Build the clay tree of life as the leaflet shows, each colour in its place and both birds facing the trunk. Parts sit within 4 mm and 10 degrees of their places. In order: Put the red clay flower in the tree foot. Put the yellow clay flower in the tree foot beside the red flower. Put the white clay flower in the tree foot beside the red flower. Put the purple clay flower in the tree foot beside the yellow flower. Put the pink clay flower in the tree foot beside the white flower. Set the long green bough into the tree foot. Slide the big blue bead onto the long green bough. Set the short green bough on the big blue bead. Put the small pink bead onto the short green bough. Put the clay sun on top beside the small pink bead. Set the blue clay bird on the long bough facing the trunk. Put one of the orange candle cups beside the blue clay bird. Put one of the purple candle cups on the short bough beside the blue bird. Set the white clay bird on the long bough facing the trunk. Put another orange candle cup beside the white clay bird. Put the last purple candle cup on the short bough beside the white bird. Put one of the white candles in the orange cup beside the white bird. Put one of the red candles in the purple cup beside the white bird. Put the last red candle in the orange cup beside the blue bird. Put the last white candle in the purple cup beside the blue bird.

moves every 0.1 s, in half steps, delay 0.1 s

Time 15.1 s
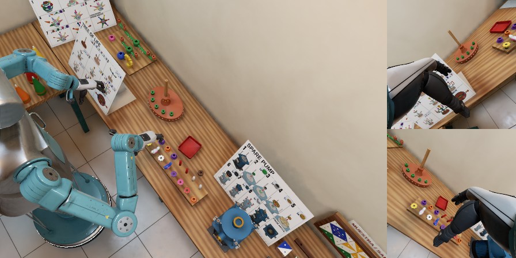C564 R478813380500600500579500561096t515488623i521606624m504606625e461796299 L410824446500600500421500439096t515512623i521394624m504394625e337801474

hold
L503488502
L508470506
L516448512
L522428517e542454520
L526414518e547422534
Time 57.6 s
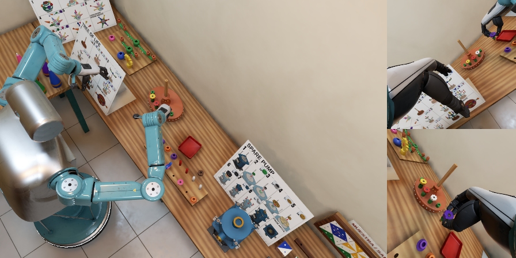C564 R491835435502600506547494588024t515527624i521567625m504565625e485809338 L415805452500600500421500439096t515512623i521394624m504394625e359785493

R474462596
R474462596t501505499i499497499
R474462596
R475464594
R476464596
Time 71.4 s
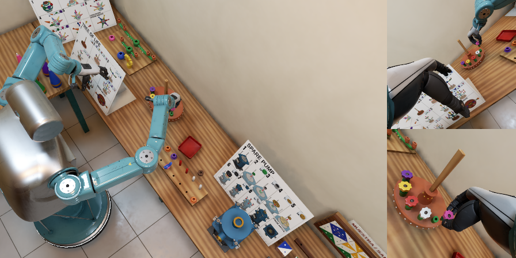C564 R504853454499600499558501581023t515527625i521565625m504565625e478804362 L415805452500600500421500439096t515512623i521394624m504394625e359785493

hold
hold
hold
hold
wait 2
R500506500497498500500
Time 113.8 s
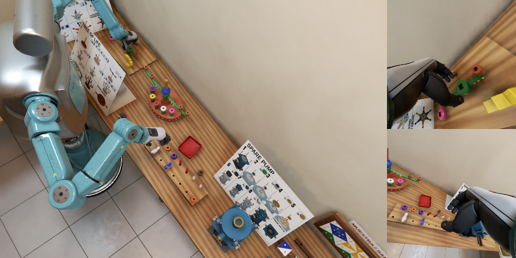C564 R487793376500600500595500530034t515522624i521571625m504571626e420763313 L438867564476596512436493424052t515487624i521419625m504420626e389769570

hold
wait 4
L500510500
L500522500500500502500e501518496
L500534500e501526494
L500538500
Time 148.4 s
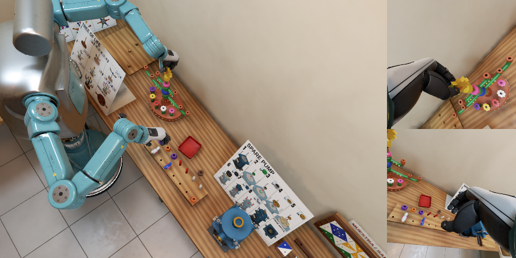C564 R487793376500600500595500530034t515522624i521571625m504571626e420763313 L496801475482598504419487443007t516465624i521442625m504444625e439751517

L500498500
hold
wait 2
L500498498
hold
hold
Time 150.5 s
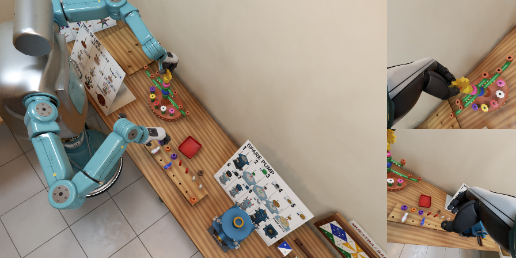C564 R487793376500600500595500530034t515522624i521571625m504571626e420763313 L496805475483599502419487442007t516465624i521442625m505444625e439754518

hold
hold
L500510500t500489497
L500520500
L500520500
L500514500t500491497i500505498m500505497
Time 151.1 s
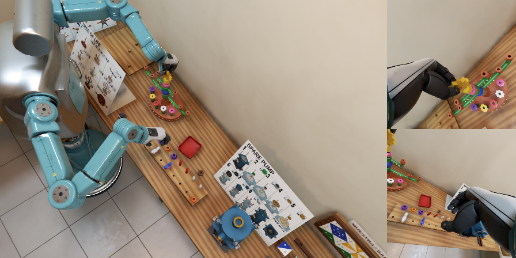C564 R487793376500600500595500530034t515522624i521571625m504571626e420763313 L496808475483599502419487442007t516465624i521442625m505444625e439755518

L500508500500498500500t500497499i500502499m500502499
Lt500501500i500499500m500499500
Lt500501500i500498500m500499500
Lt500502500i500498500m500498500
Lt500502500i500497500m500498500
Lt500505500i500495500m500493500
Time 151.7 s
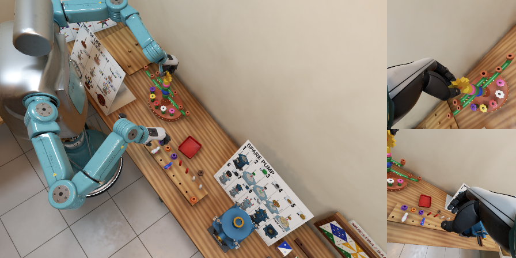C564 R487793376500600500595500530034t515522624i521571625m504571626e420763313 L496809475483599502420487441013t516468625i522440625m505441625e439756518

Li500494500m500493500
hold
hold
Lt499501500
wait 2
L500478500
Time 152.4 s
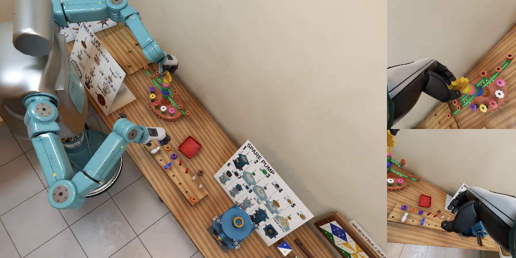C564 R487793376500600500595500530034t515522624i521571625m504571626e420763313 L496809475483599502420487441024t515473625i522434625m505434625e439756518

L498456498500502500500t500503500i500498500m500497500
L492446488500510500500i500497500m500496500e498466502
L485448479498518498500t500503500
L477464468498528498500
L473482459498534498500
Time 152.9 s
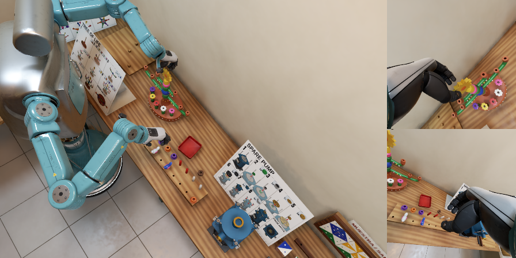C564 R487793376500600500595500530034t515522624i521571625m504571626e420763313 L493798471485599503415488449030t515476625i522431625m504430625e439749519

L470492454498536498500
L470492454498538498500
L469494456498538498500
L469496456496538497500
L470498454496538497500e500498500
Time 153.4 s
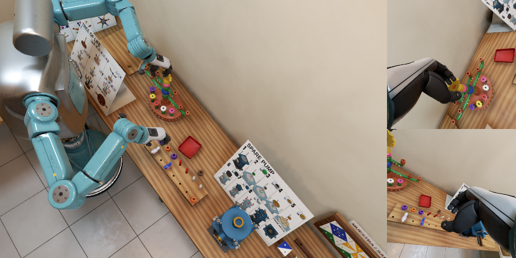C564 R487793376500600500595500530034t515522624i521571625m504571626e420763313 L486796460489599507402490482031t515476625i522431625m504430625e438749520

L470500454498538498500e500496498
L470504454498538498500
L470508454496538499500
L469512456496538499500
L469514456496538499500
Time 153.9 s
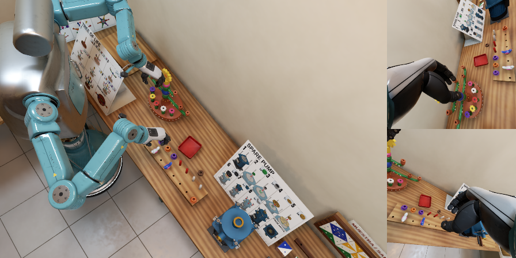C564 R487793376500600500595500530034t515522624i521571625m504571626e420763313 L478797447494599508402492517031t515476625i522431625m504430625e439750519

L469518456496536499500
L470522454496536499500
L469526456496538499500
L469528456496538499500e501516492
L471528456496538499500
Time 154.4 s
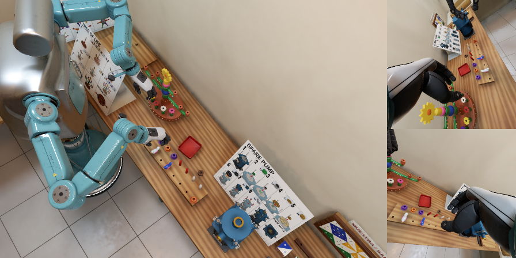C564 R487793376500600500595500530034t515522624i521571625m504571626e420763313 L469803434498600506416495553031t515476625i522431625m504430625e440755517

L469528456496538499500
L469534456496536499500
L469538456496534499500
L472538465496524499500
L479536478498512500500
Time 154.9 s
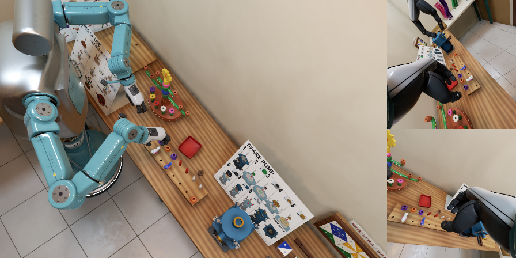C564 R487793376500600500595500530034t515522624i521571625m504571626e420762313 L461812422500600504436497577031t515476625i522431625m504430625e440762513

L490522490
L496508497
hold
hold
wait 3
L502500502
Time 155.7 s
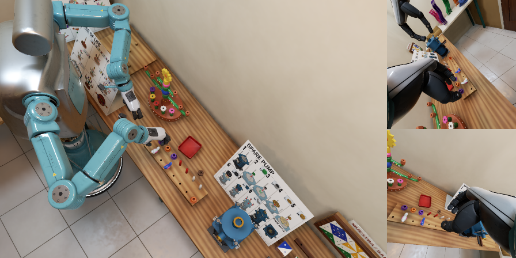C564 R487793376500600500595500530034t515522624i521571625m504571626e420762313 L459815421500600503437497578031t515476625i522431625m504430625e440764512

hold
hold
hold
B500497502
B502490507
B504479513
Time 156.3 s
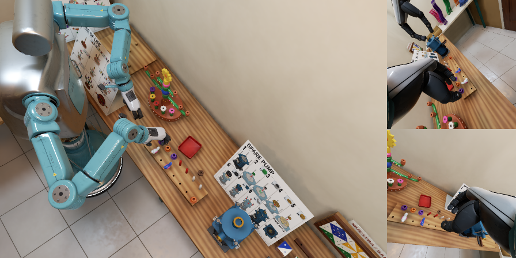C564 R489793376500600500595500532034t515522624i521571625m504571626e422762312 L461815420500600503436498577031t515476625i522431625m504430625e440764511

B506469520
B508459527
B510451532
B512445536
B513441539
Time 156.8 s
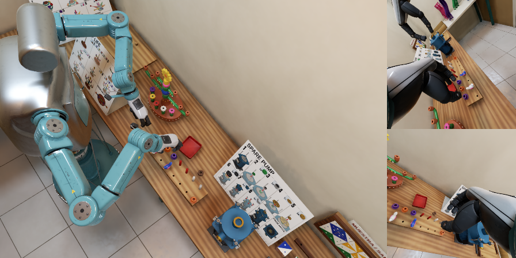C564 R506793366500600500590500543034t515522624i521571625m504571626e445762296 L473815407500600503427498569031t515476625i522431625m504430625e441764496

B514438541
B514437541
B513438541
B513441540
B512445537
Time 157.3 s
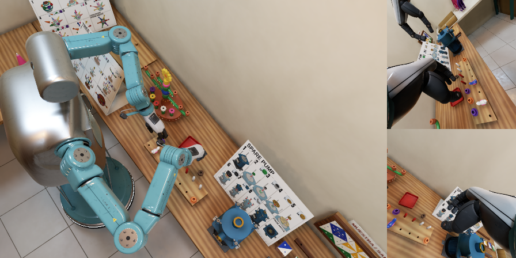C564 R531793357500600500582500557034t515522624i521571625m504571626e481762279 L491815392499600503417497556031t515476625i522431625m504430625e446764476

B510451532
B509459527
B507467522
B504477516
L499500502 B502488508
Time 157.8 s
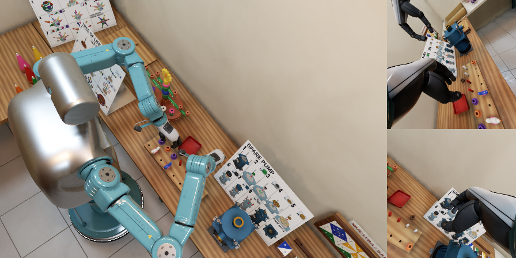C564 R545793354499600500577500563034t515522624i521571625m504571626e505762271 L502815386499600503413497549031t515476625i522431625m504430625e450764463

hold
hold
hold
hold
hold
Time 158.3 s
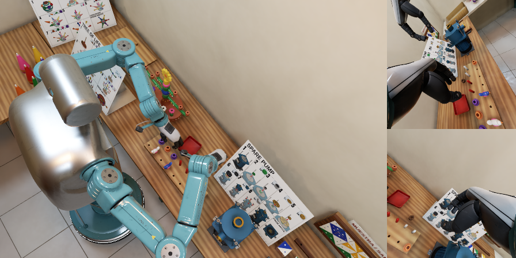C564 R545793354500600500577500563034t515522624i521571625m504571626e505762271 L502815386499600503413497549031t515476625i522431625m504430625e451764463

L499516497500504500500
L498538496500510500500
L498562492498516499500
L497580489497520501500
L496592488497524501500
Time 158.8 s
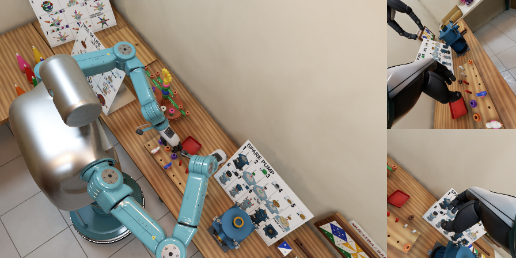C564 R545793354500600500577500563034t515522624i521571625m504571626e505762271 L502830384499600502420498560031t515476625i522431625m504430625e450772462

L496594488498524499500e493546489
L496594488498524499500e495542485
L496594488497524498500e494542482
L497592489496522500500
L498584492497518501500
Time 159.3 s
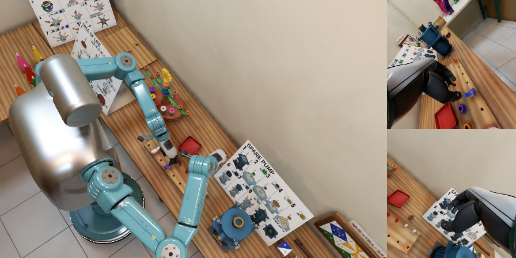C564 R545793354500600500577500563034t515522624i521571625m504571626e505762271 L501853381500600500433500574031t515476625i522431625m504430625e448783458

L498564496500510500500
L497542498
L498520499
L500506500
hold
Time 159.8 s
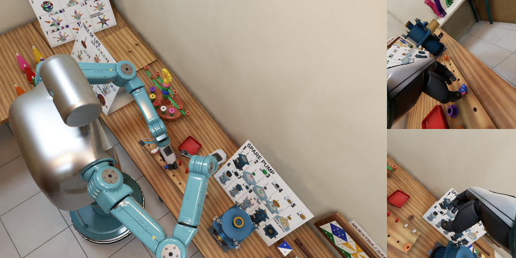C564 R545793354500600500577500564034t515522624i521571625m504571626e505762271 L501863380500600500437500577031t515476625i522431625m504430625e448789454

hold
L500500500
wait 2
L500512500498502499500
L500522500
L501532498
L501536498
L501534498
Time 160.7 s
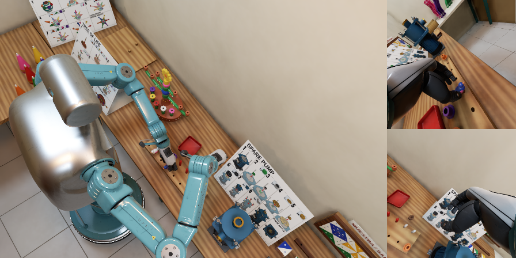C564 R545793354500600500577500563034t515522624i521571625m504571626e505762270 L501870380500600500437500578031t515476625i522431625m504430625e447792452

L500526500
L500514500
hold
hold
Lt500496500i500502500m500503500
Lt500493500i500504500m500505500
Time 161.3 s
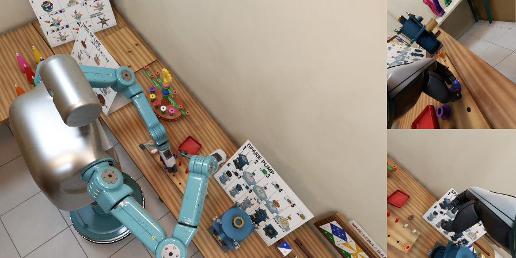C564 R545793354500600500577500564034t515522624i521571625m504571626e505762271 L501873380500600500437500578030t515476625i522431625m504430625e446794451

Li500504500
Lt500495500i500504500m500505500
Lt500495500i500505500m500505500
Lt500500499m500505500
Lt500498499i499500500m500501500
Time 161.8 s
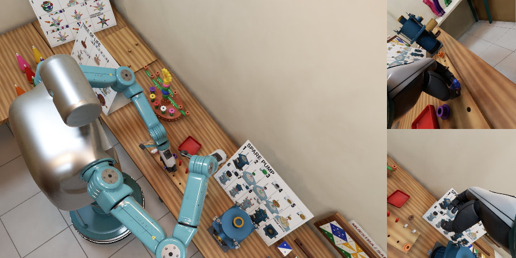C564 R545793354500600500577500564034t515522624i521571625m504571626e505762270 L501873380500600500437500578018t515470625i522436626m504437626e446794451

Lt501493498i499502499m500501499
Lt501490498
Li500503499
Lt500493498i500504499m500503499
hold
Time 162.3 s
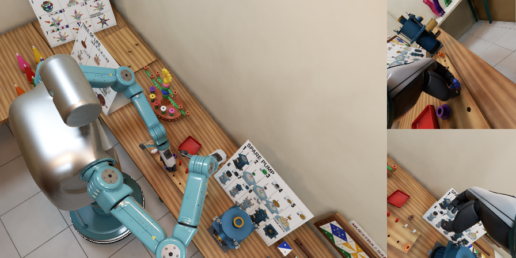C564 R545793354500600500577500564034t515522624i521571625m504571626e505762270 L501873380500600500437500578017t515468624i521436625m504436626e446794451

hold
L500478500
L501454503
L499438513500496500500e505464534
L495434527500490500500
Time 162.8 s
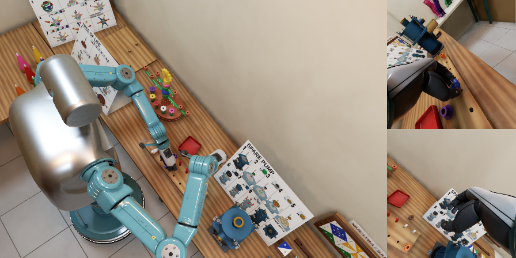C564 R545793354500600500577500564034t515522624i521571625m504571626e505762271 L501864381500600500436501577017t515469624i521436625m504437626e447790455

L488434554500480500500
L485434578500470500500
L483436588499466502500
L482438590499466502500
L482440590500466500500e450468566
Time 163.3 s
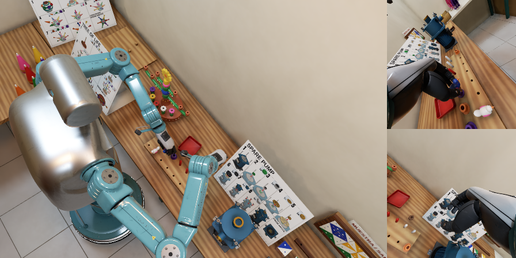C564 R545793354500600500577500564034t515522624i521571625m504571626e505762270 L497847400501600499419501558017t515469624i521436625m504437626e436783474

L482438590502464501500
L484436591502464501500
L482438590499466502500
L483438588499466502500
L483438588502466501500
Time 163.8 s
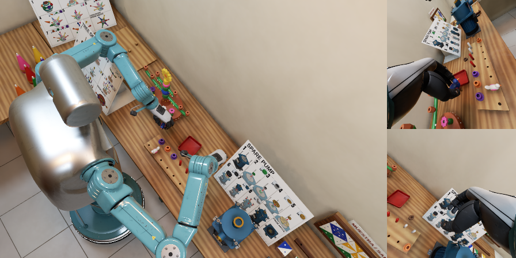C564 R545793354500600500577500564034t515522624i521571625m504571626e505762270 L492830425501600499404501529017t515469624i521436625m504437626e421774489

L482438590502466501500e448456534
L484438591500466500500e445454532
L482438590499466502500
L482438590501466503500
L483438588502466501500t499494499
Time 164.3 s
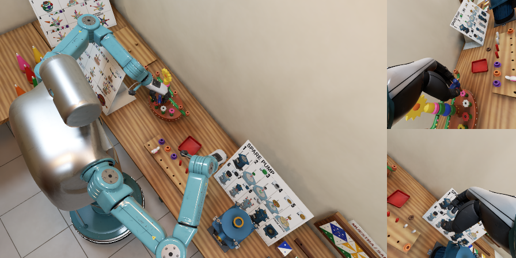C564 R545793354500600500577500564034t515522624i521571625m504571626e505763271 L487815447501600499400501501017t515469624i521436625m504437626e406763497

L485438589500464500500
L484438591500464500500
L482436590502466501500
L482436590502466501500e462468505
L484438591500466500500e468470502
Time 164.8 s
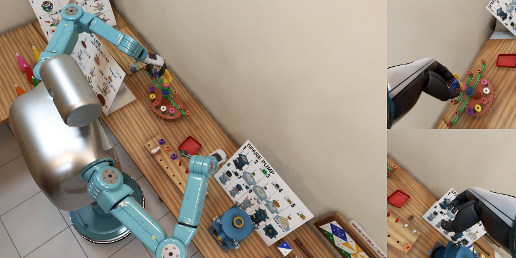C564 R545793354500600500577500564034t515522624i521571625m504571626e505762270 L482796473501600500406501465017t514469625i521437625m504437626e393755499

L482440590500466500500e471474501
L482448590502466501500
L483480584502468501500
L486520572502472501500
L492558544500482500500
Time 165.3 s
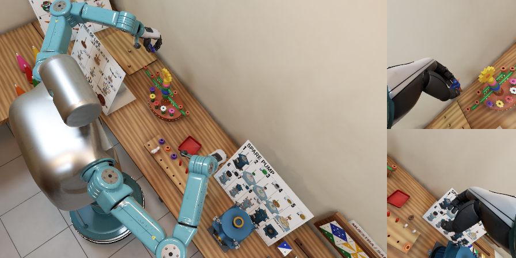C564 R545793354500600500577500564034t515522624i521571625m504571626e505762271 L477787494501600500419500441017t514469625i521437625m504437626e387753499

L497582517
L499592502
L500592500
L500592500e501526498
L500594500e504526498
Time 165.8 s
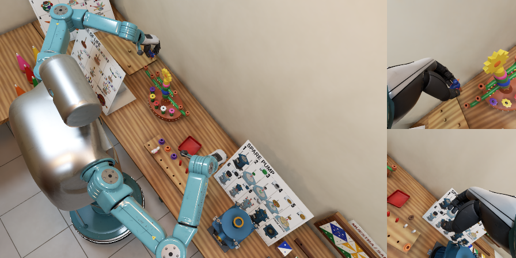C564 R545793354500600500577500564034t515522624i521571625m504571626e505762271 L476809498501600500422500437017t514469625i521437625m504437626e385761499

L500594500e508526498
L500590500t501494498e507532497
L500572500e507528497
L498552499
L498528499
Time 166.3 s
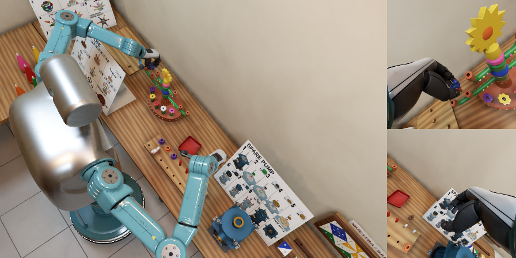C564 R545793354500600500577500564034t515522624i521571625m504571626e505763271 L476832498501600500422500437017t514469624i521437625m504437626e387768499

hold
hold
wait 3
L499498502
hold
hold
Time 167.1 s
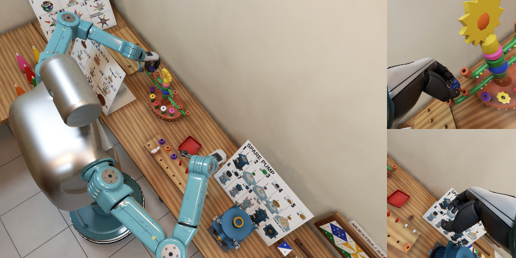C564 R545793354500600500577500564034t515522624i521571625m504571626e505762271 L476834498501600500422501437017t514469624i521437625m504437626e387768499

hold
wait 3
L499506497505498496500
L498514496509498494500
L498516496506500494500
L499514497505500496500
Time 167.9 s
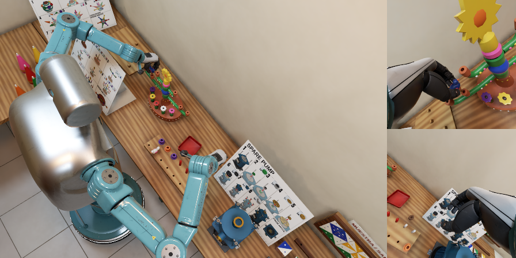C564 R545793354500600500577500564034t515522624i521571625m504571626e505762271 L476836498504600504423505437017t514469624i521437625m504437626e386770498

L500508500
L500504500
hold
hold
L498504499498502499500
L499508497
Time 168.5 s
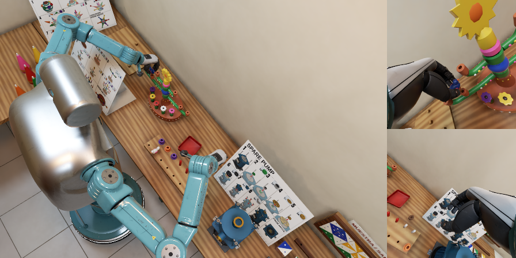C564 R545793354500600500577500564034t515522624i521571625m504571626e505762271 L476837498505600505423507437017t514469624i521437625m504437626e386770498

L500510500
L500508500
L500504500
hold
hold
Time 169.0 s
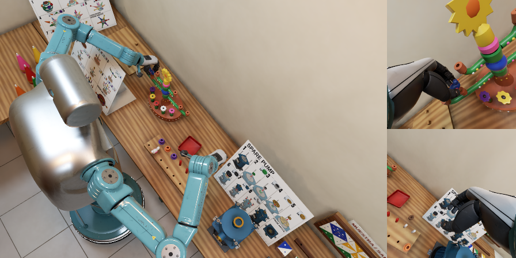C564 R545793354500600500577500564034t515522624i521571625m504571626e505762271 L476839497506600504422507437017t514469624i521437625m504437626e386771498

hold
hold
L500500500
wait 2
L500508500
L500514500
L500514500
L500510500t501495499i500503499
Lt500498500i500501500m500501500
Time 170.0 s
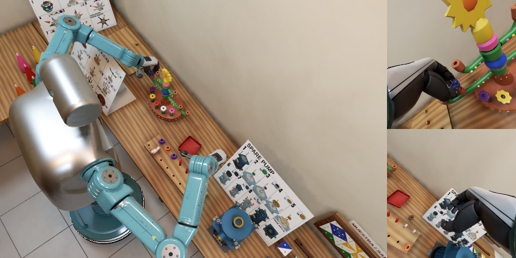C564 R545793354500600500577500564034t515522624i521571625m504571626e505762271 L476842498506600504422507437017t515469624i521437625m504437626e386772498

Lt500501500i500499500m500499500
Lt500501500i500498500m500498500
Lt500502500i500498500m500498500
Lt500503500i500497500m500497500
Lt500503500i500497500m500497500
Lt500503500m500497500
hold
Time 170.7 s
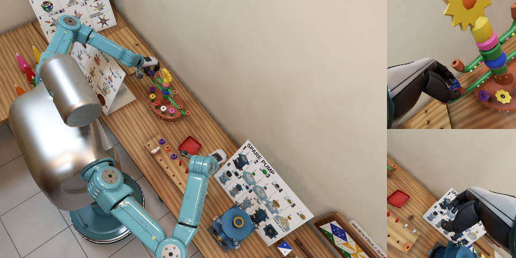C564 R545793354500600500577500564034t515522624i521571625m504571626e505762271 L476842497505600504422507437027t514474624i521432625m504432626e386772498

Lt501501500
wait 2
L500478500
L500452500
L500422500
L500402500e487458506
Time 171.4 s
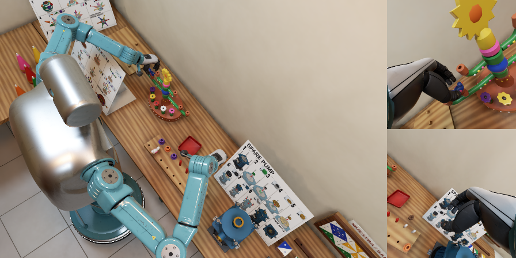C564 R545793354500600500577500564034t515522624i521571625m504571626e505762271 L476832498506600504423507437028t515474624i521432625m504431626e385769498

L500392500e490454505
L500390500e491460504
L502392497e501462503
L505396489499502502500t500503500i500498500m500498500
L515418460t500504500i500496500m500497500
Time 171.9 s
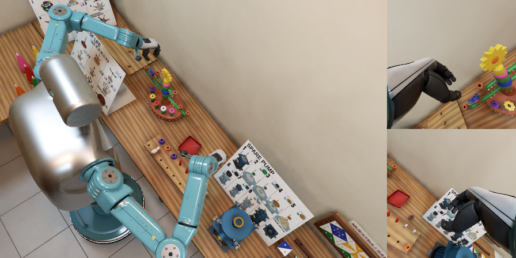C564 R545793354500600500577500563034t515522624i521571625m504571626e506763271 L476803496506600504422507438028t515475624i521431625m504431626e384758499

L530446429499500502500i500497500
L538480408
L539504402498498503500
L535516397e590500483
L534518396499500502500e589500478
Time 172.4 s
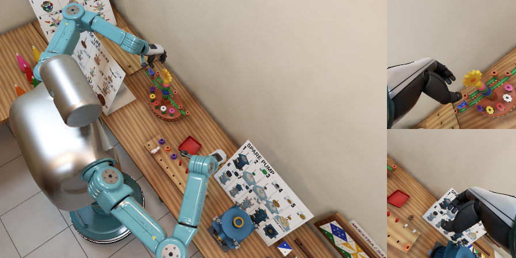C564 R545793354500600500577500564034t515522624i521571625m504571626e506763271 L485798473504600503422505437034t515478624i521428625m504428626e403756497

L532516395e592502470
L530518394499500502500e594506462
L528518395498500503500e591506455
L526516396e589508447
L523516394497500501500e582510443
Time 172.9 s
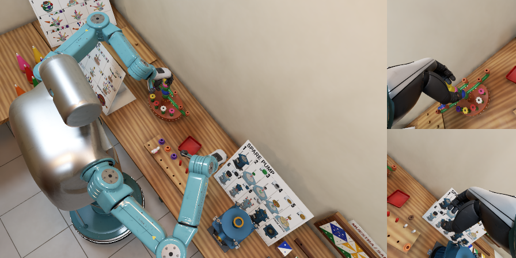C564 R545793354500600500577500563034t515522624i521571625m504571626e505762271 L494802445502600502422503437035t515478624i521428625m504428626e428757487

L521516393e580510435
L521516393499500502500e577506428
L519518394e572488422
L516522395499500502500e563490417
L513534402e552510419
